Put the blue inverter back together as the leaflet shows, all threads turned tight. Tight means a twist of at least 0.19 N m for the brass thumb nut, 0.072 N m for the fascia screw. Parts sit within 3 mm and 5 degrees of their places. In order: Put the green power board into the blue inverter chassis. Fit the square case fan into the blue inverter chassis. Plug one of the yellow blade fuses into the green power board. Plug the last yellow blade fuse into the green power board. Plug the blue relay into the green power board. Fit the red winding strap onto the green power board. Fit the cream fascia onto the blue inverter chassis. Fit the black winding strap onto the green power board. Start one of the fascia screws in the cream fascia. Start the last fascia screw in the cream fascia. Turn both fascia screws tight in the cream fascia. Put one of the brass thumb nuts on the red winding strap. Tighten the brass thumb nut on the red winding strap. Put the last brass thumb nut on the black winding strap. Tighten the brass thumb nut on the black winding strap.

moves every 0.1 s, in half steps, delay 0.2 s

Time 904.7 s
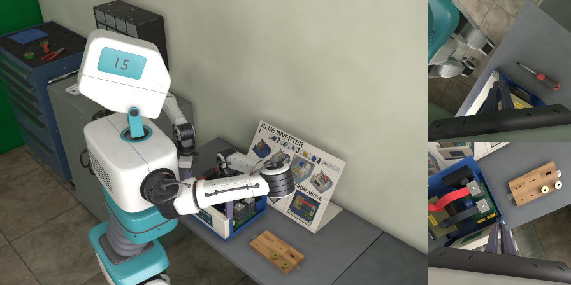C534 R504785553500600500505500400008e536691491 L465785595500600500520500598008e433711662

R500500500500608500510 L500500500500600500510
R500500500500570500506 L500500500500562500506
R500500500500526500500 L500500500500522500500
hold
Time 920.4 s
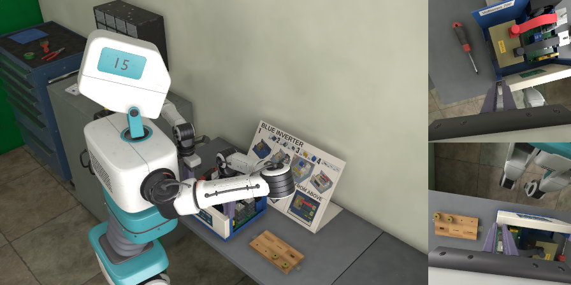C534 R503785553500600500424500566014e536692491 L465785595500600500566500425013e431723661

R500500500500394500486e500498502 L500500500502392500487
R502500500500434500500 L500500500502434500500
L500500500500478500500
R500500500 L500500500
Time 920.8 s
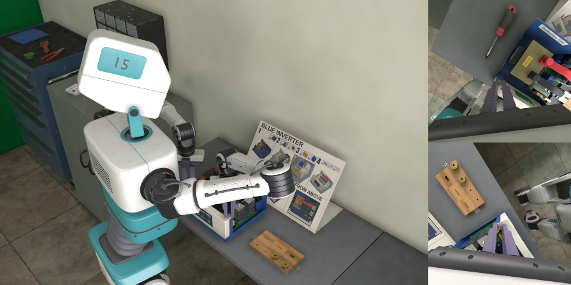C534 R504785554500600500400500492014e536691491 L465785595500600500600500496013e430725661

hold
hold
R500500500500508500500 L500500500500508500500
R500500500500546500500 L500500500500548500500
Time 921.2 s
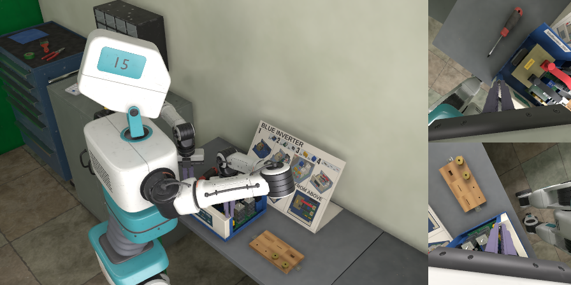C534 R504785554500600500401500488007e536691491 L465785595500600500600500500008e430726661

R500500500500588500500 L500500500500590500500
R500500500500606500500e500500500 L500500500500606500500
R500500500500608500500 L500500500500610500500
R500500500500610500500e500498500 L500500500500610500500
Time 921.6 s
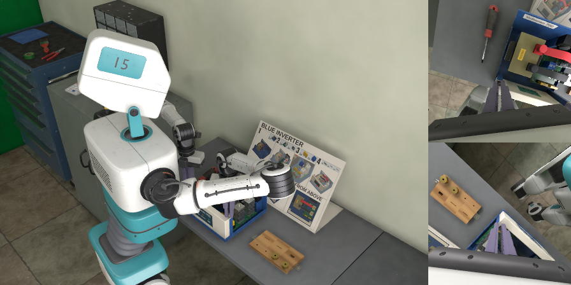C534 R504785553500600500406500533007e537692491 L465785595500600500589500455008e431724661

R500500500500610500500 L500500500500610500500
R500500500500610500500e500498500 L500500500500612502500
R498500500500610500500 L500500500500612502500
R498500500500608500500e500496500 L500500500498610500500
